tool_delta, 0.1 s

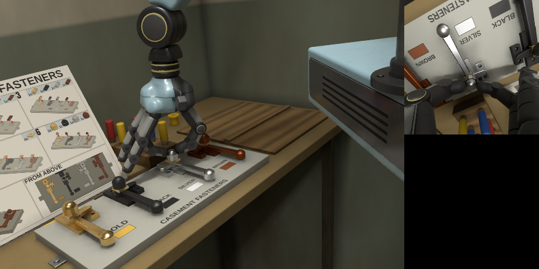R -107 341 803, -7 100 -2, -94 -8 -34, 19, tips 0 -23 158, 30 104 173, 0 19 161, -30 105 172. Base. Camera 401, -4 35 93, 99 11 0

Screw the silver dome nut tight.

R500499501500504446503t500499500i500502499m500502500r500501500 B500500500
